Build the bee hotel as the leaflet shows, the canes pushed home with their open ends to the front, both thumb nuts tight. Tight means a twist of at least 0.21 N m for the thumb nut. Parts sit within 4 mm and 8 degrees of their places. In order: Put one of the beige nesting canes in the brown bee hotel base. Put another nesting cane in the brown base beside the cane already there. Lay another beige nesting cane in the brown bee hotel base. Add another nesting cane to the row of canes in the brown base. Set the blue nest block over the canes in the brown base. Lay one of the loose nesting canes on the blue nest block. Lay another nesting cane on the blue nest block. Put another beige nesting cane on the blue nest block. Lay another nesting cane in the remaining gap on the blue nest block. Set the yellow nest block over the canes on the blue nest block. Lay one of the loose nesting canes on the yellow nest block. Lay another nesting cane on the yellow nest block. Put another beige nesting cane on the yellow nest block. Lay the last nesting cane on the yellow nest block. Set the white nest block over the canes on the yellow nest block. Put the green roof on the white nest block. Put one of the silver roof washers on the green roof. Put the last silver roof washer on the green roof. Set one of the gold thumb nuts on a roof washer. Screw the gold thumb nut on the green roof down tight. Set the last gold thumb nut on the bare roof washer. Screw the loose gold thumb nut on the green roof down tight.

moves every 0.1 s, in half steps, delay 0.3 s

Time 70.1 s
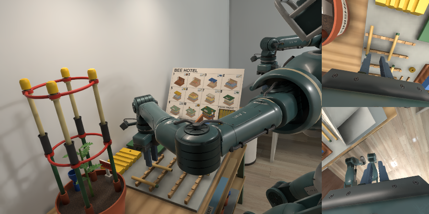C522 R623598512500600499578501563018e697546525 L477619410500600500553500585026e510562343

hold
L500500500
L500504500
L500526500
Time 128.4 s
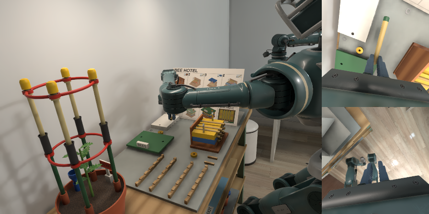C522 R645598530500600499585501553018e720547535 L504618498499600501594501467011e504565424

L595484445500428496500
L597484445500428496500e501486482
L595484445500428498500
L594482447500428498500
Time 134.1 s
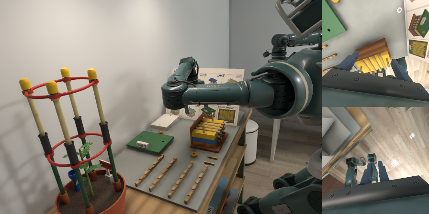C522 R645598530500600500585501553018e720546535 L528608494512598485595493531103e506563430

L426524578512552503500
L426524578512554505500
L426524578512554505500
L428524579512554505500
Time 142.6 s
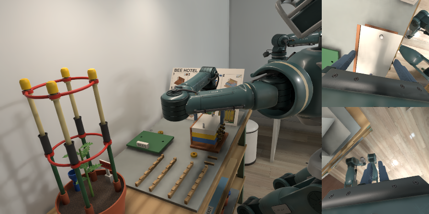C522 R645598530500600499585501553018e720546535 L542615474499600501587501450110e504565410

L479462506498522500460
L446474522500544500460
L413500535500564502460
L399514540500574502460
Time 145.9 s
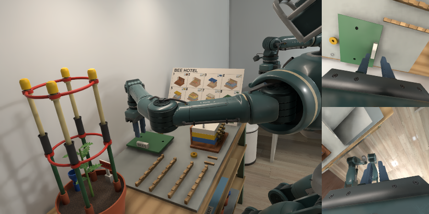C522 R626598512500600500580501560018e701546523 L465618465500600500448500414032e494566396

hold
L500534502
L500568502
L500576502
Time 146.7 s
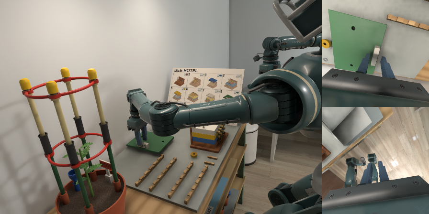C522 R626598512500600499580501560018e701546523 L465630466500600500449500414032e495570397

L500502500
hold
L500500500500500500468
hold
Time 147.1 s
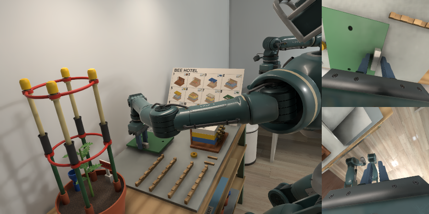C522 R626598512500600499580501560018e701546523 L465634466500600500449500414032e495572397

L500500500
hold
hold
hold
hold
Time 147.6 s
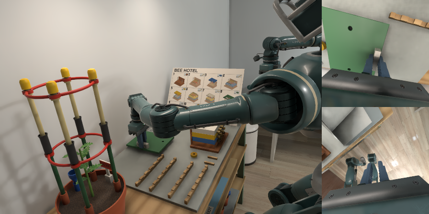C522 R626598512500600499580501560018e701546523 L465634466500600500449500414014e495572397

hold
L502466500
L508432501500496500500
L530412506502482500500
L556420508500466500500
L579438512500448500500
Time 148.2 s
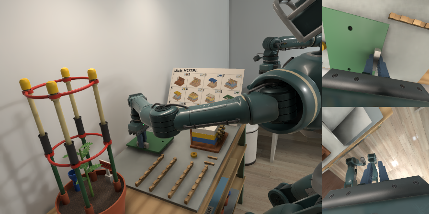C522 R626598512500600499580501560018e701546523 L466632466500600499449499414013e495571397

L593460513500436498500
L601474516502432498500
L603476516502432498500
L605476516502432498500e501488518
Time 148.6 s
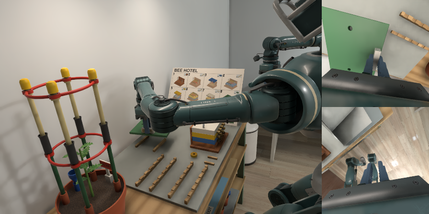C522 R626598512500600499580501560018e701546523 L476616468499600500470499405013e494566395

L605478516502432498500
L603478516502432498500
L603478518502432498500
L603478518502432498500
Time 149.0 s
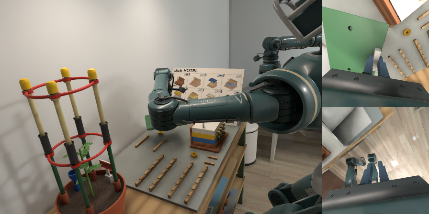C522 R626597512500600499580501560018e701546523 L497610471499600500518500402013e495564397

L601478516502432498500
L591480513500438498500
L575482512500450498500e513486543
L544490507502470500500e508488525
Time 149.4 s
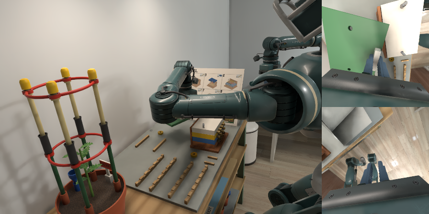C522 R626598512500600499580501560018e701546523 L519606475500600500563500422013e496563405

Le503494508
hold
hold
hold
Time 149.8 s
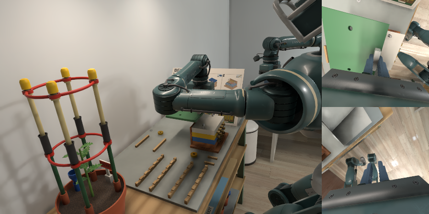C522 R626598512500600499580501560018e701546523 L535602478500600500586500449013e498560414

hold
hold
L500498502
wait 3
L525502484
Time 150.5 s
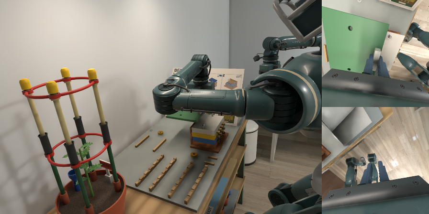C522 R626598512500600499580501560018e701546523 L535602478500600500586500450013e498560414

L551504468
L567504459498500500500
L570504457
L567506459
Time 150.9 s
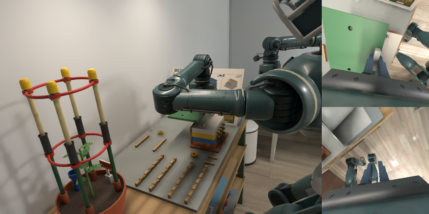C522 R626598512500600499580501560018e701546523 L538603476500600500586500450013e498560414

L561506463
L544506471
L525508484
L510506495
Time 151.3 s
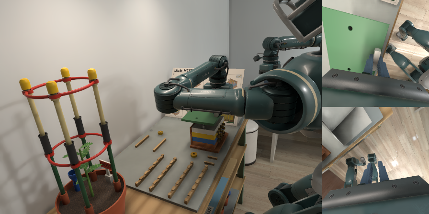C522 R626598512500600499580501560018e701546523 L553604468500600499586500450013e499561417

hold
hold
hold
L498506500
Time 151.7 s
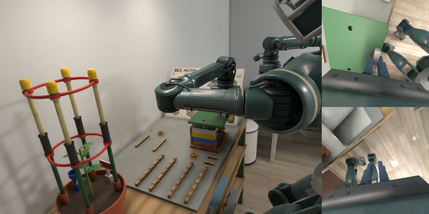C522 R626598512500600499580501560018e701546523 L558605465500600499586500450013e500561419

L498512500498498500500
L500514500
L500514500500500500500
L500514500
L500512500
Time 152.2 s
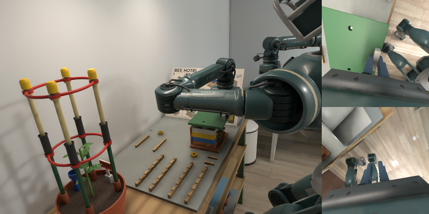C522 R626598512500600499580501560018e701546523 L557607465500600498587499450013e500562419

hold
L500502500
hold
hold
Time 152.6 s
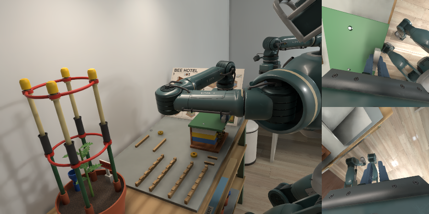C522 R626597512500600499580501560018e701546523 L557609465499600498587499450013e500563419

L500504500
L500508500e496498494
L500512500
L500514500500500496513
hold
L500500500
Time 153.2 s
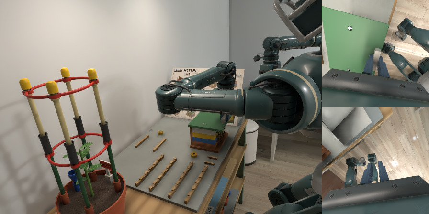C522 R626598512500600499580501560018e701546523 L558610465499600498587500450013e500563419

hold
hold
hold
L498466504
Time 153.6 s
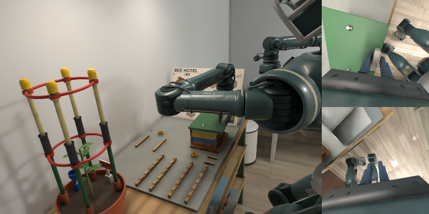C522 R626598512500600499580501560018e701546523 L557612465501600498587499450026e500564419

L495436512500494500500
L490446527500464500500
L485480541500432500500
L482502553500414500500
L479510559500410500500
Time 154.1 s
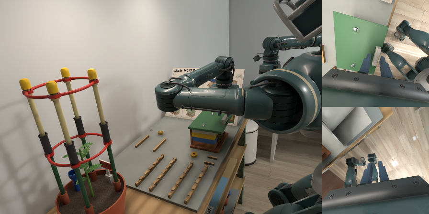C522 R626597512500600499580501560018e701546523 L557603467501600499589499454026e500560419

L477514562502410500500
L477514562502412500500e512496523
L477514560502412500500
L477512560502412500500
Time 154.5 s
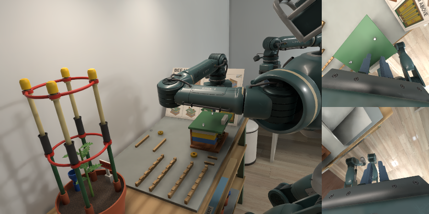C522 R626598512500600499580501560018e701546523 L552604478501600498599499514026e502559423

L477514560502410500500
L477514560502410500500
L477514560502410500500
L477514560500412500500
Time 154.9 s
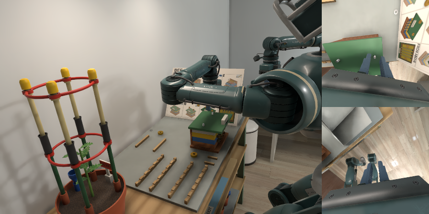C522 R626598512500600499580501560018e701546523 L547606491502600499571499571026e504559428

L477514560500412500500
L477514560500412502500
L477512560502410502500
L479514559502410500500
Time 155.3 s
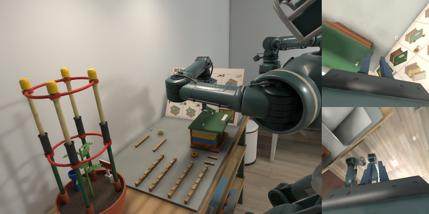C522 R626597512500600500580501560018e701546523 L542610503501600500512500599026e509560435

L480518555502412500500
L480524551502414500500
L482538547502424500500
L485552541500440500500
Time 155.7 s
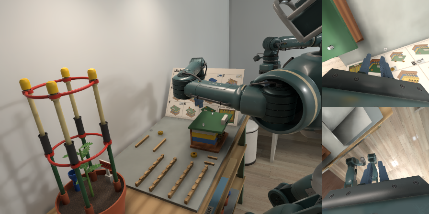C522 R626598512500600500580501560018e701546523 L538613516501600500450501586026e515561443

L490566529500466500500
L495570516
L498546506
L500516502
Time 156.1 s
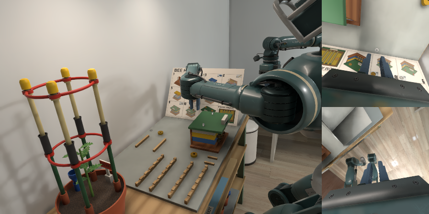C522 R626598512500600499580501560018e701546523 L534622525500600499414501551026e523564450

hold
L500500500
L498504500500500500497
L500524500
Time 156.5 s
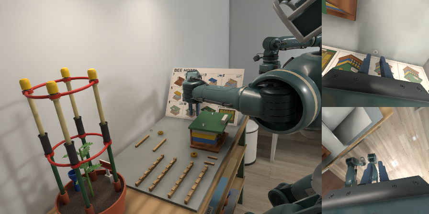C522 R626598512500600499580501560018e701546523 L534630526500600500413500550026e525569452

L500544500
L500550500
L502540500
L502526500
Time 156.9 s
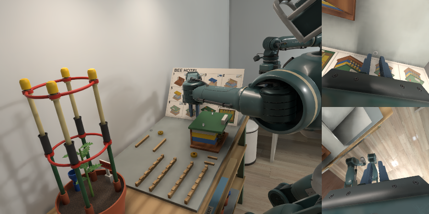C522 R626598512500600499580501560018e701546523 L533633526500600500413500550023e525570452

L500514500
L498506500
hold
L498506500500500500477
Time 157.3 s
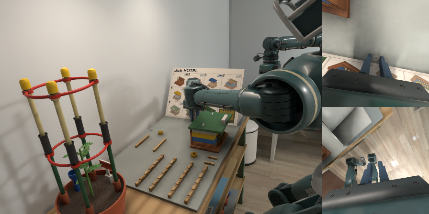C522 R626597512500600499580501560018e701546523 L534640526500600499413500550023e527575452

hold
L496506502
hold
hold
hold
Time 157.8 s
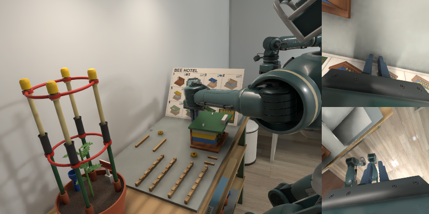C522 R626597512500600500580501560018e701546523 L534640526501600499413501550014e527575452

L498470500
L500434498
L505406486
L512404471500502500500
L518416449500512500500
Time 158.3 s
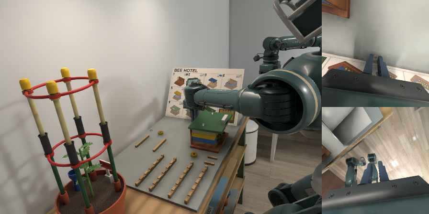C522 R626598512500600499580501560018e701547523 L533639526500600499413501550014e526574452

L528430428500522500500
L533448412498526500500e448468446
L537458407498526500500
L539462405498524500500
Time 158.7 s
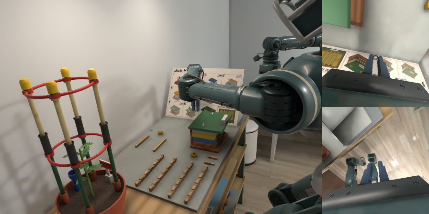C522 R626598512500600499580501560018e701546523 L536619520500600500415500553014e519564447

L537462407498524500500
L533466416498522498500
L528472428498518498500
L517484457498512500500
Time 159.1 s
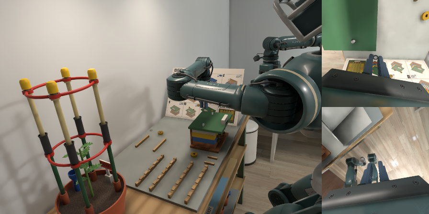C522 R626598512500600499580501560018e701546523 L544609502499600501426499567014e509558435

hold
hold
hold
L502518502498500498500
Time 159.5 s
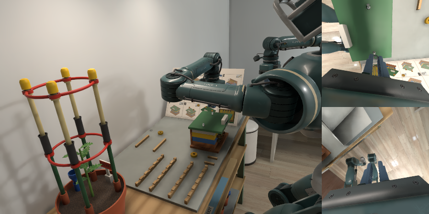C522 R626597512500600499580501560018e701546523 L549603488500600501436499576014e504556428

L504532504
L504532502
L502520502
L502512500
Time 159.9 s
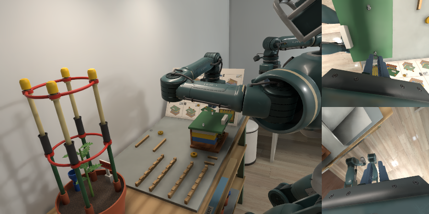C522 R626597512500600499580501560018e701546523 L550604488500600500436500577014e505556428

hold
L500502500
L500504500
L500506500
